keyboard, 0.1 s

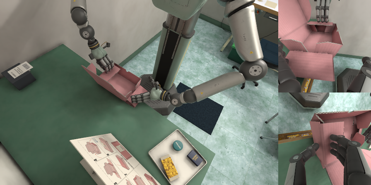R -157 719 637, 36 90 -26, 73 -44 -53, 28, tips 0 -24 145, 23 22 147, 0 22 147, -23 22 146. L 55 753 526, -84 24 48, 51 6 86, 126, tips 0 102 125, 23 -101 129, 0 -102 129, -23 -100 130. Base. Camera 1577, 6 84 54, 100 -7 0

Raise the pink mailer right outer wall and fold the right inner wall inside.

R> x1 L> a3 f1 s1 ring 0 -2 -1
